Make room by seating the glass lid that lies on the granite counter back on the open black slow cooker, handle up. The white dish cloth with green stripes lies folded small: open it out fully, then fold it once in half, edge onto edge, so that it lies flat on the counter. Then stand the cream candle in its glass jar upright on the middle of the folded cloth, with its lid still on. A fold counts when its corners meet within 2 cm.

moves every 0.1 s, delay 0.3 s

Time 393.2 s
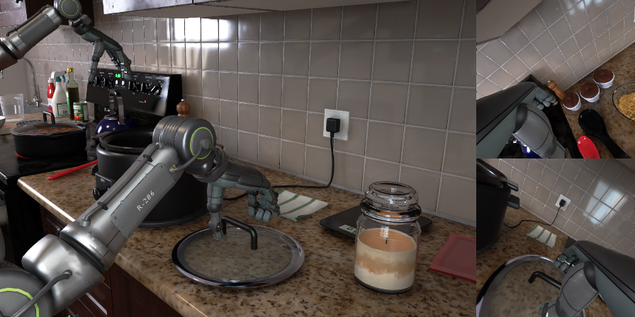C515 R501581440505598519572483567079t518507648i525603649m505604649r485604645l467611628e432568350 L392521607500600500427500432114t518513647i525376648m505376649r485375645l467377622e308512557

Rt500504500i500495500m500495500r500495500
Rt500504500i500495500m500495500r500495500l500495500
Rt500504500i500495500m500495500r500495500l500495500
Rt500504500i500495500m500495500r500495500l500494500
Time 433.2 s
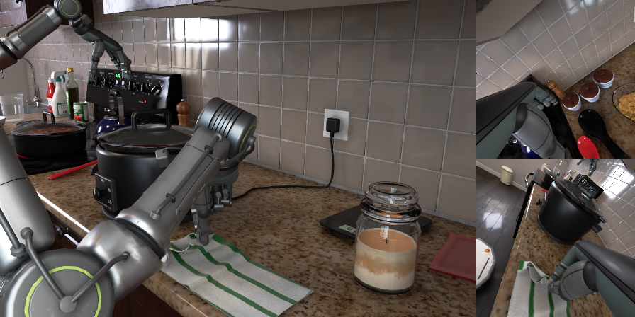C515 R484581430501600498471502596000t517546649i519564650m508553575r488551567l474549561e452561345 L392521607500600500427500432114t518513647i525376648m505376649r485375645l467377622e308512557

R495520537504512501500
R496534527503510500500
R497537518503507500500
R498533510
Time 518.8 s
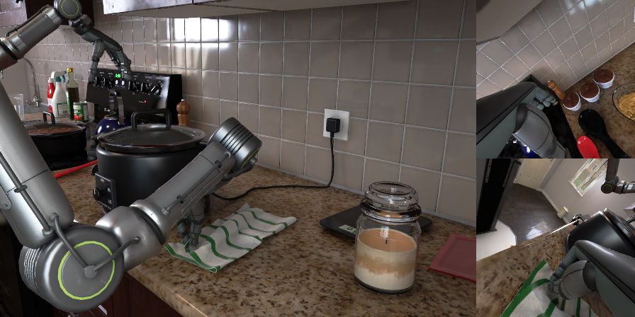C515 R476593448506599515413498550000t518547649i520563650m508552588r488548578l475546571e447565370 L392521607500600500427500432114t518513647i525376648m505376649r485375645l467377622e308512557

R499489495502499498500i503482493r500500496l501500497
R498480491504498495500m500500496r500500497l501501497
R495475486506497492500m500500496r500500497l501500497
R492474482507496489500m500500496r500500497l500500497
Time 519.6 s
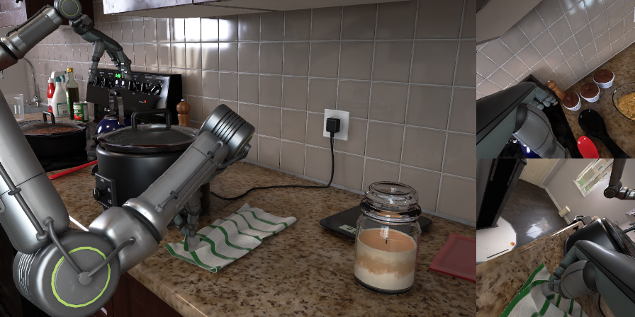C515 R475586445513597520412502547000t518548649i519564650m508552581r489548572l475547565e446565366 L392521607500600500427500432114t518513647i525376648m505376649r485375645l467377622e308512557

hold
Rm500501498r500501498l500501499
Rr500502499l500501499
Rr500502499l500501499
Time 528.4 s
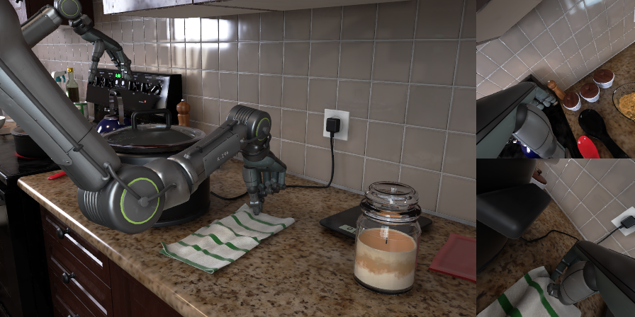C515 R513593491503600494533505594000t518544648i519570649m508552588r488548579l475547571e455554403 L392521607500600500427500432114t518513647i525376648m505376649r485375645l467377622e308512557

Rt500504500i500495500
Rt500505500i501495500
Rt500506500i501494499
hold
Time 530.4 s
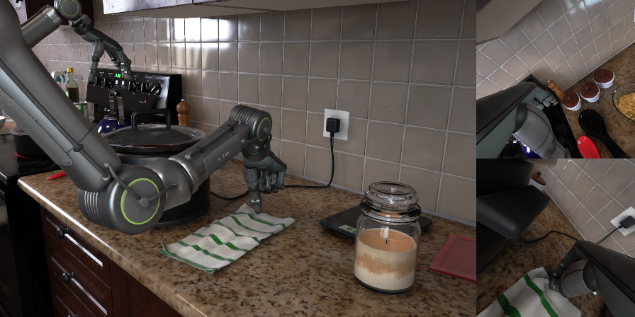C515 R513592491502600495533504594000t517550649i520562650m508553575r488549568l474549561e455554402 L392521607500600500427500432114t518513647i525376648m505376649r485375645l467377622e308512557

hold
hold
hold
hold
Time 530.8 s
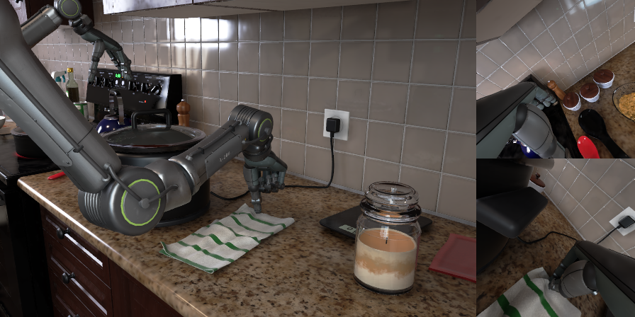C515 R513592491501600497533502594000t517550649i520562650m508553575r488551567l474550561e455554402 L392521607500600500427500432114t518513647i525376648m505376649r485375645l467377622e308512557

hold
hold
hold
hold
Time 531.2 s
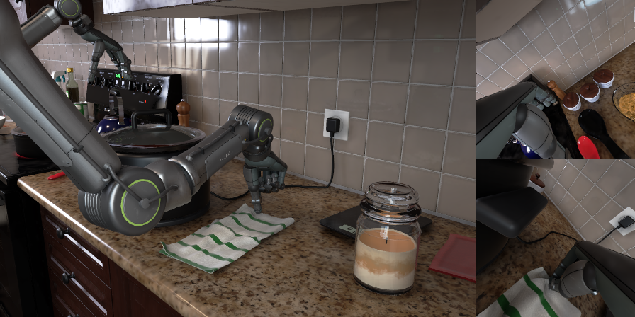C515 R513592491501600497533502594000t517550649i520562650m508553575r488551567l474550561e456554401 L392521607500600500427500432114t518513647i525376648m505376649r485375645l467377622e308512557

hold
R500494497504499500500
R501489495508498499500
R502484490513496499500
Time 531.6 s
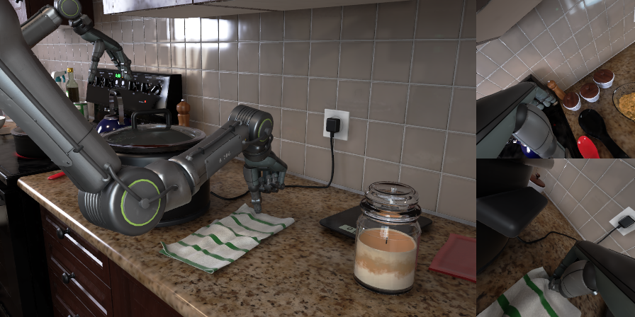C515 R513592491501600497533502594000t517550649i520562650m508553575r488551567l474550561e456554401 L392521607500600500427500432114t518513647i525376648m505376649r485375645l467377622e308512557

R502481486517494499500
R502482482520492499500
R502485480520492499500t501501499i499500500
R502489482517493500500t501500499m500499505r500498504l501498504
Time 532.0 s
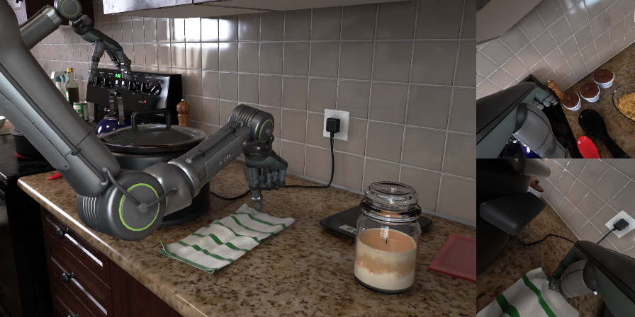C515 R513589490502600504531496595000t517550649i520562650m508553575r488551567l474550561e456555398 L392522607500600500427500432114t518513647i525376648m505376649r485375645l467377622e308512557

R502492487514495500500i500499500m500499508r500498507l501498506
R501495492t501504498i501496499m500499508r500498507l501498506
Rt501506498i501495498
R500499498502499500500m500500501r500500501l501500500
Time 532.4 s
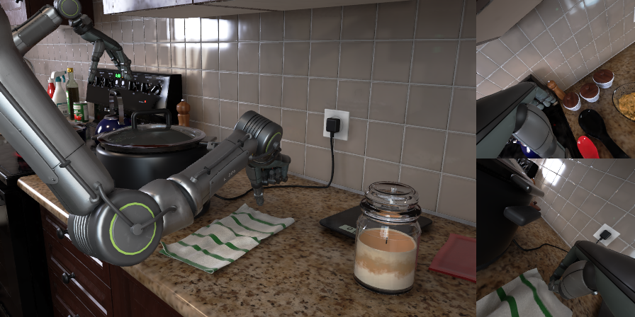C515 R514584486502597524523476594000t517548649i519563650m508553576r488550568l474549562e457558385 L392521607500600500427500432114t518513647i525376648m505376649r485375645l467377622e308512557

R500499498m500500499r500500499
Ri501496499m500500498r500500498
Rt501504499l500500499
R499499499499499500500t501502499i501498500
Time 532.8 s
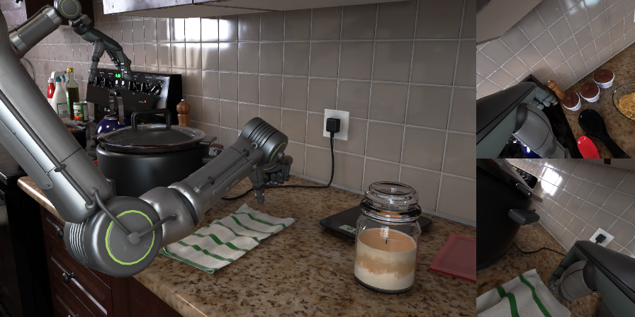C515 R514583485502595531520469593000t517549648i520562650m508552584r488549574l475547567e458559380 L392521607500600500427500432114t518513647i525376648m505376649r485375645l467377622e308512557

R498500500497497500500t500491500i499508501m500500503r500500502l500500502
R497500501495493500500t500480500i498520501m499500506r500498504l501499503
R495502502492489500500t500478500i498522500m499500506l501498503
R494503502490486499500r500500502l500500502
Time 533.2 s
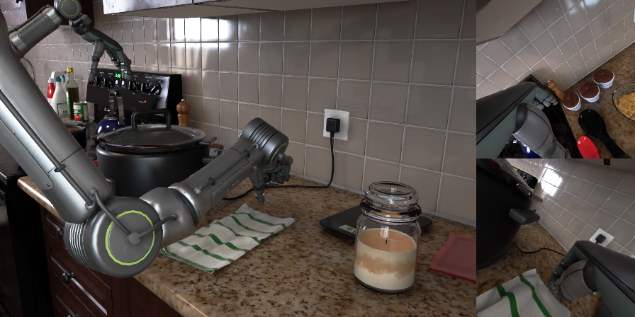C515 R514583484501595531520469593000t517549648i520563650m508552582r488549573l475547566e458559380 L392521607500600500427500432114t518513647i525376648m505376649r485375645l467377622e308512557

R493503502488484499500i499507498m500500501r500501502l500500502
R492503502488484498500i499502499
R491504503487483498500
R491510503488485498500t500501500r500500501
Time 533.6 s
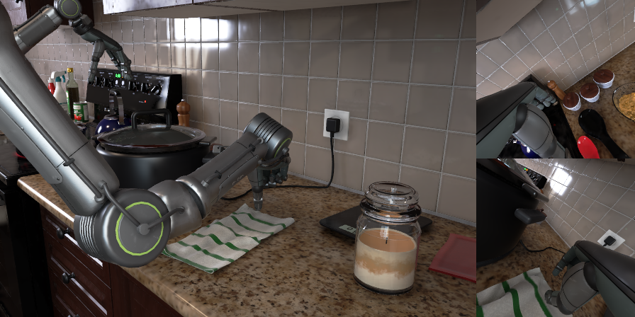C515 R513584485499597524510476597023t518528648i519584651m507552588r488547577l475546569e461557384 L392521607500600500427500432114t518513647i525376648m505376649r485375645l467377622e308512557

R492516504489489498500
R494521503492494498500
R496520501
R498514500
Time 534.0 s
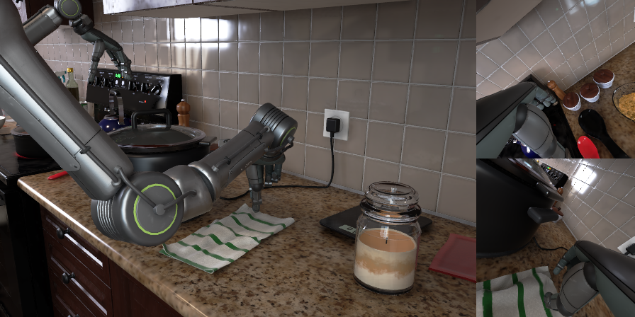C515 R510586486498599510492490599025t518526648i518585650m507552588r488548578l475546571e464553391 L392521607500600500427500432114t518513647i525376648m505376649r485375645l467377622e308512557

R500507499
R500503498500500500500
hold
hold
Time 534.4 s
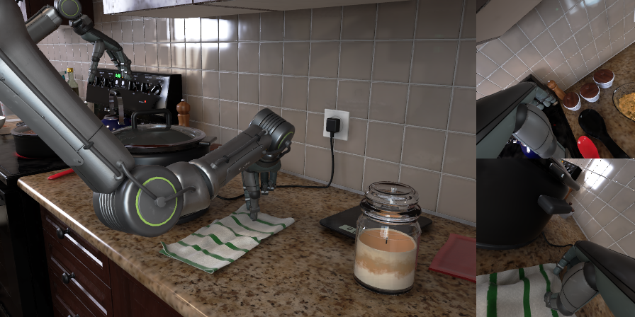C515 R509593486500600503487497599024t518527648i518585650m507552588r489548579l475546571e463552396 L392521607500600500427500432114t518513647i525376648m505376649r485375645l467377622e308512557

R500500497t500502501i500496500
R501500495t500503501i500494500
R501500494501500500500t500504500i500493499
R501500493t500505500i500493500
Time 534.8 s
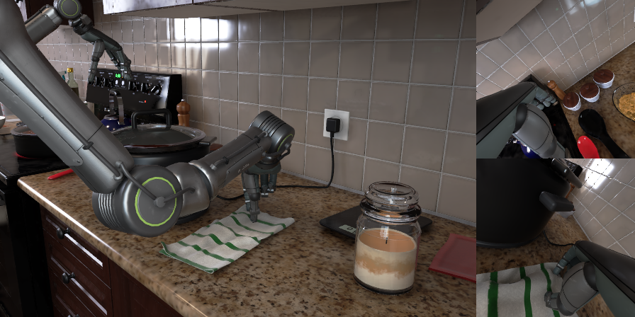C515 R509593486500600503487497599024t518527648i518585650m507552588r489548579l475546571e463552396 L392521607500600500427500432114t518513647i525376648m505376649r485375645l467377622e308511557

R500500494t500505500i500494500
R500500494i500495500
R500500494t500504500i501494500
R500500494501500500500t500505500i501494500
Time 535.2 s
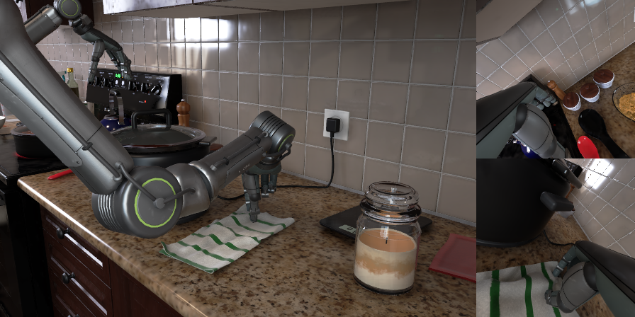C515 R509593485500600503486497599016t518531648i518578649m507552588r489548579l475546571e463552395 L392521607500600500427500432114t518513647i525376648m505376649r485375645l467377622e308512557

R501500494t500504500i500494500
R501500494t500504500i500494500
R501500494501500501500t500504500i500494500
R500500494t500504500i501493500
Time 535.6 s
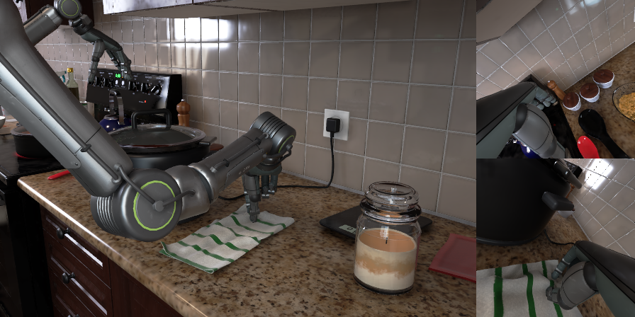C515 R509593484500600504486496599007t518537648i519571650m507552588r489548579l475546571e463553393 L392521607500600500427500432114t518513647i525376648m505376649r485375645l467377622e308512557

R500500494502500500500t500504500i501493499
R500500495t500504500i501493498
Rt500504500
Rt499505500i500498500
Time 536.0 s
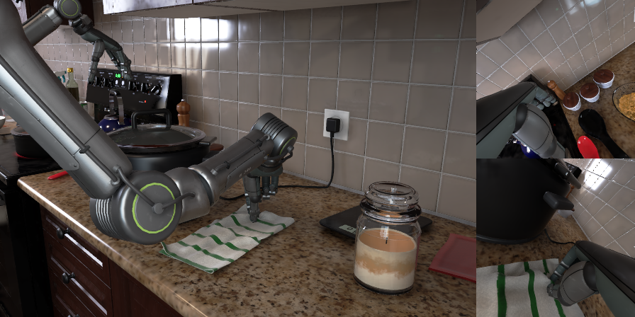C515 R509593482499600504487496599000t518543648i519564650m507552588r489548579l475546571e463553392 L392521607500600500427500432114t518513647i525376648m505376649r485375645l467377622e308512557

Rt500502499i501496499
Rt500507498i501491497m500500498r500500498l500501499
Rt501511496i502486495m500500496r500500496l501500497
Rt501514496i502486495l501501497
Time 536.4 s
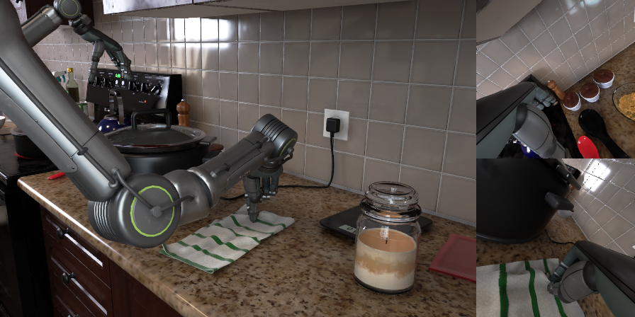C515 R509593482500600506487494599000t518545648i519564650m507552588r489548579l475546571e463554390 L392521607500600500427500432114t518513647i525376648m505376649r485375645l467377622e308512557

Rm500500496r500500496l501501497
Rm500500496r500500497l501501497
R500496498r500500497l500500497
R500488497m500500496r500500497l500500497
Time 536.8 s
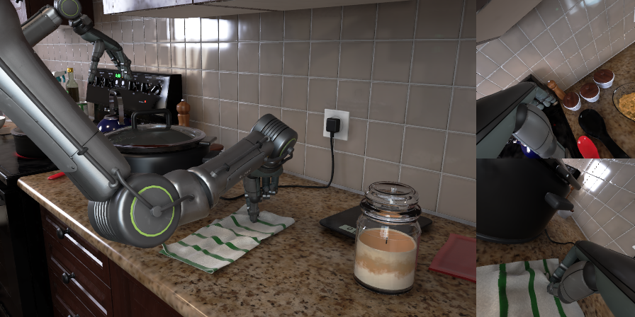C515 R509593482500600506487494599000t518544649i520561649m507552585r489548575l475546568e463554390 L392521607500600500427500432114t518513647i525376648m505376649r485375645l467377622e308512557

R500479496502500501500t501515495m500500496r500501497l500500497
R501470494503500501500r499501497l500501497
R501467489506500501500m500501497r499501497
R502468483509500501500r499501498
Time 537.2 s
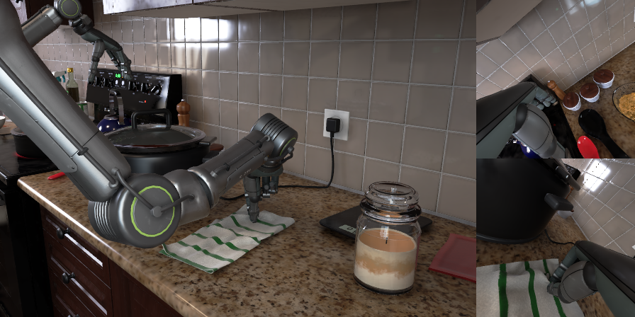C515 R509592481499600506487494599000t518544649i520561649m507552580r489548571l475547564e463554390 L392521607500600500427500432114t518513647i525376648m505376649r485375645l467377622e308512557

R502473479510500502500m500501498r500502498l500501499
R503480479510500502500
R502486484508500501500r500502499l500501499
R501493490
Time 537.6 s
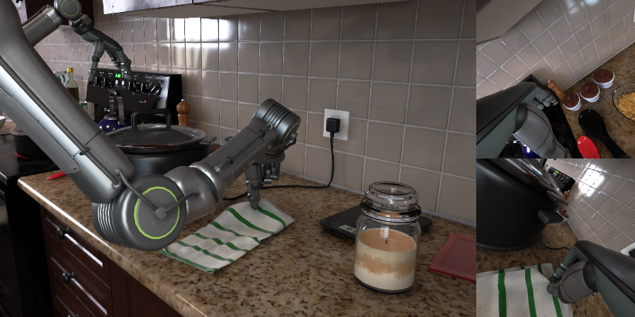C515 R510583479499599511487489599000t518544649i520561649m507553576r488549568l474548562e466553386 L392521607500600500427500432114t518513647i525376648m505376649r485375645l467377622e308511557

R500496495
hold
hold
hold
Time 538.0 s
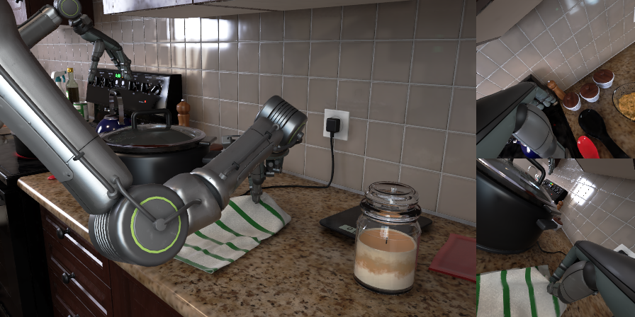C515 R511578474498598520487480597000t518544649i520561649m507553575r488551567l474549561e467554377 L392521607500600500427500432114t518513647i525376648m505376649r485375645l467377622e308511557

R502499494502498499500
R505498488504496496500
R510499480508494493500
R514500473511493491500
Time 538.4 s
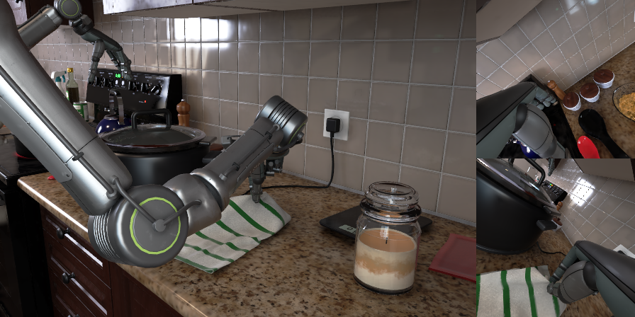C515 R510577474498598521487479597000t518544649i520561649m507553575r488551567l474550560e467554376 L392521607500600500427500432114t518513647i525376648m505376649r485375645l467377622e308512557

R516504469513492490500
R516509467513491490500
R514510472512492491500
R510509479509494493500
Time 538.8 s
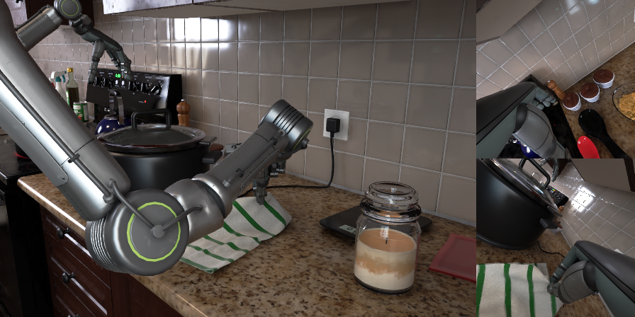C515 R513577470502596527480474594000t518544649i520561649m507553575r488551567l474550560e468554370 L392521607500600500427500432114t518513647i525376648m505376649r485375645l467377622e308511557

R506506487506497496500
hold
hold
hold
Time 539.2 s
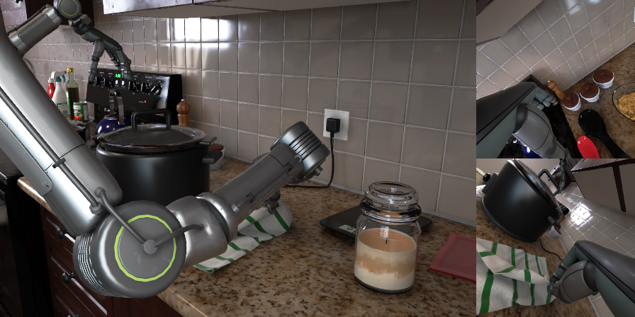C515 R518580461509591540469464588000t518544649i520561649m507553575r488551567l474550560e469554358 L392521607500600500427500432114t518513647i525376648m505376649r485375645l467377622e308511557

hold
hold
R503504492501500498500
R505509487503499496500
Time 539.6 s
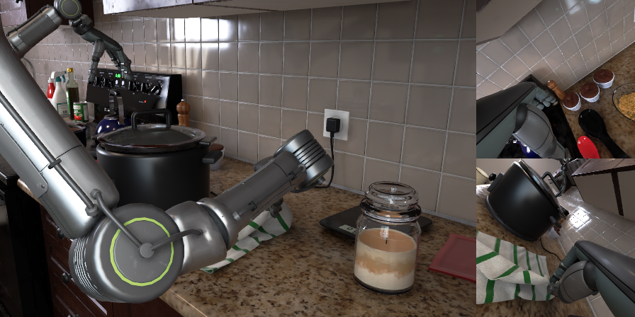C515 R519581460510590543467462587000t518544649i520561649m507553575r488551567l474550560e469554356 L392521607500600500427500432114t518513647i525376648m505376649r485375645l467377622e308512557

R507514483504499495500
R507517483505498495500
R506518485505498496500
R504517488504498497500
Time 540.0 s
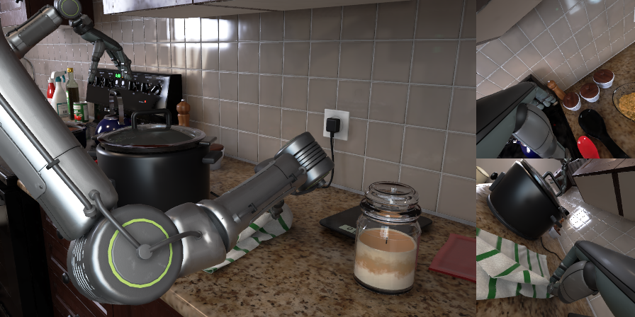C515 R520582459511589543466462586000t518544649i520561649m507553575r488551567l474550560e469554354 L392521607500600500427500432114t518513647i525376648m505376649r485375645l467377622e308512557

R502512492
R501506496
R500502498500500499500
hold
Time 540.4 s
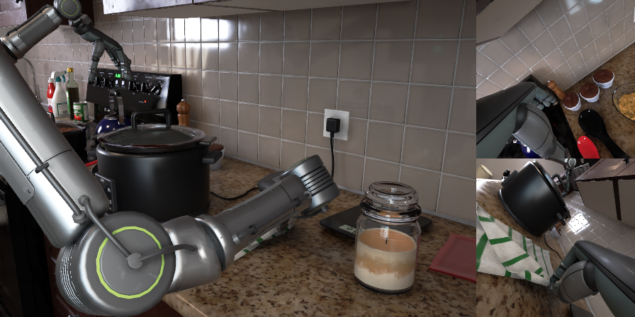C515 R522587454514586548463459583000t518544649i520561649m507553575r488551567l474550560e467554350 L392521607500600500427500432114t518513647i525376648m505376649r485375645l467377622e308512557

hold
hold
Rt501513496i502489496l500500501
Rt500503498i500502500m500499505r500498505l501499504
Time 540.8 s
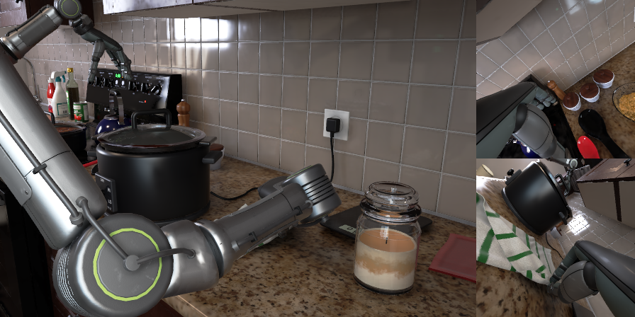C515 R522589453515586549462459583000t518544649i520561649m507553575r488551567l474550560e467554350 L392521607500600500427500432114t518513647i525376648m505376649r485375645l467377622e308512557

Rt500492499i499513500m500499507r500497510l501497509
Rt500489500i499514500m500498510r500498506l501498505
Rt500488500i498518499m500499509r500500503
Rt500494500i499511499m500500506r500500502l500500502
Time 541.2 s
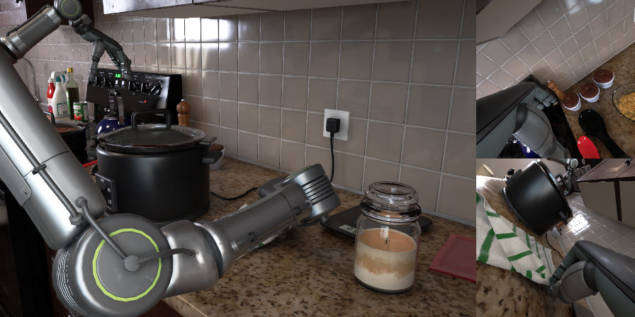C515 R522589453515586549462459583000t518543649i520561649m507553576r488550568l474549562e467554350 L392521607500600500427500432114t518513647i525376648m505376649r485375645l467377622e308512557

Ri499505500
Rr500500502
Rr500500502l501500502
hold
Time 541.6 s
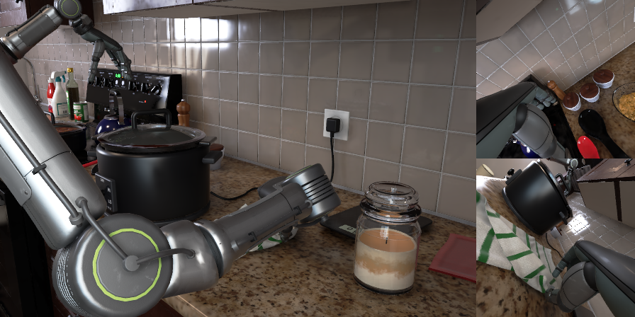C515 R522589453515586549462459583015t518532648i518579649m507551588r488549575l474547568e467554350 L392521607500600500427500432114t518513647i525376648m505376649r485375645l467377622e308512557

hold
hold
R499493500499499500500
R499484500496498500500
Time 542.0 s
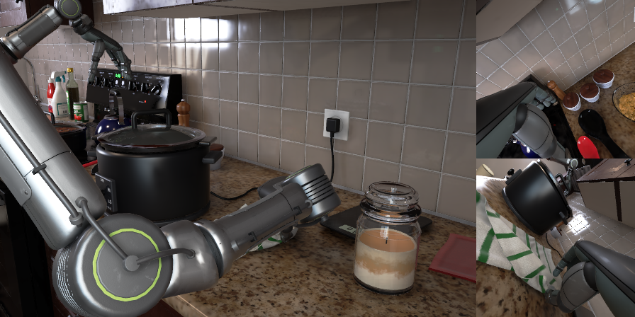C515 R522589453515586549462459583016t518532648i518580649m507552588r488548578l475547571e467554350 L392521607500600500427500432114t518513647i525376648m505376649r485375645l467377622e308512557

R498476503492496500500
R497475505487494500500
R496479508483492500500
R495485510480491500500
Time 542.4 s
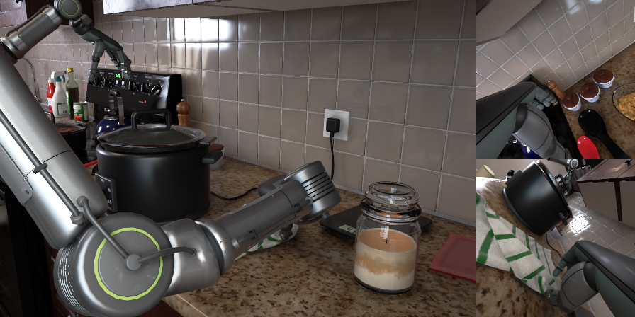C515 R522588454515586548461460583016t518532648i518580649m507552588r488548578l475547571e467554350 L392521607500600500427500432114t518513647i525376648m505376649r485375645l467377622e308512557

R495489511479491500500
R494491511479492500500
R495493509482493500500
R495494507486495500500
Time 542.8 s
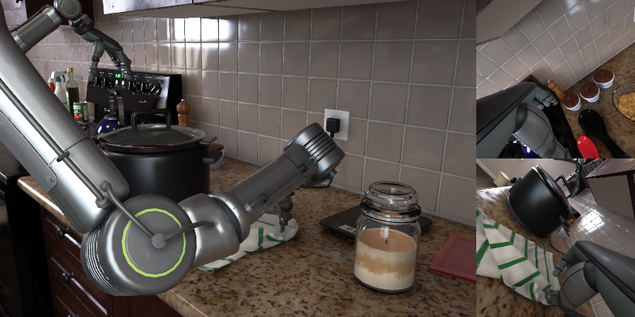C515 R521581455512593534454474585016t518532648i518580649m507552588r488548578l475547571e473551357 L392521607500600500427500432114t518513647i525376648m505376649r485375645l467377622e308512557

R497495503490496500500
hold
R499498500
hold
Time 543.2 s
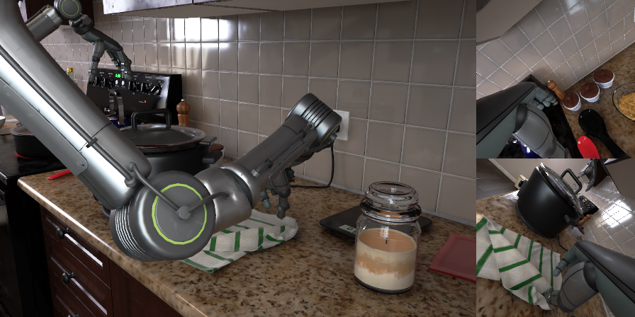C515 R519579458510598515447492585016t518532648i518580649m507552588r488548578l475547571e477548370 L392521607500600500427500432114t518513647i525376648m505376649r485375645l467377622e308512557

hold
hold
R499502500499498500500t500503500i500497500
R497505501498496501500t500505500i500495500
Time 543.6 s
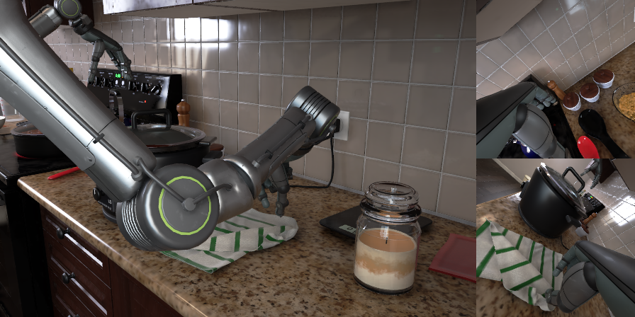C515 R519579459510599510446496584016t518532648i518580649m507552588r488548578l475547571e478547373 L392521607500600500427500432114t518513647i525376648m505376649r485375645l467377622e308511557

R495510503496492502500
R493515505494488502500t500504500i500495500
R492519506493487502500t499504500i500496500
R492522506493488501500
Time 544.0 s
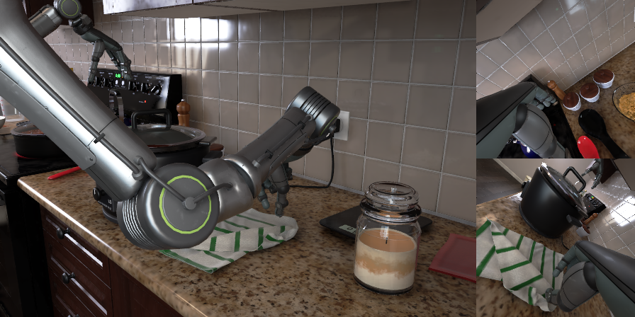C515 R519579459509599510444497583013t518534648i518577649m507552588r488548578l475547571e478547374 L392521607500600500427500432114t518513647i525376648m505376649r485375645l467377622e308511557

R494524503495492501500t500505498i501494498m500500499l500500499
R496523502t501500500i500499500m500501500l500499500
R498520499499498500500t500502500i500497500m500501500l500499500
R499516499t501507498i501493498m500500497r500500498l500500498
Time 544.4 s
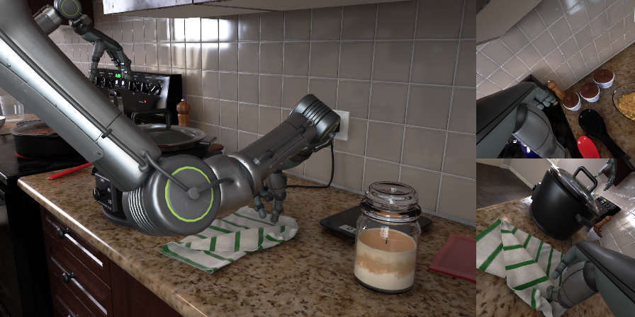C515 R517586461506600504434501575005t518539648i518572649m507552588r488548578l475547571e478546382 L392521607500600500427500432114t518513647i525376648m505376649r485375645l467377622e308512557

Rt501514496i502486495m500500496r500500496l501500497
Rt500498501i500504501m500499501r500500501l500500501
R500501498t499494502i499508502m500500502l500500502
Rt499492502i498509502
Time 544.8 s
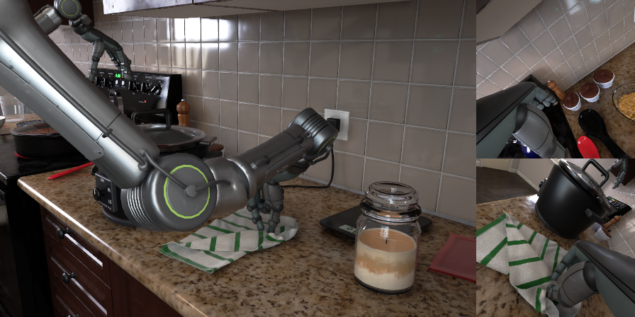C515 R515592461506600502431503572000t518543647i519567648m507552587r488548578l475546570e476546385 L392521607500600500427500432114t518513647i525376648m505376649r485375645l467377622e308511557

R500500498t500497501i499508502m500500501
Ri499507502
hold
hold
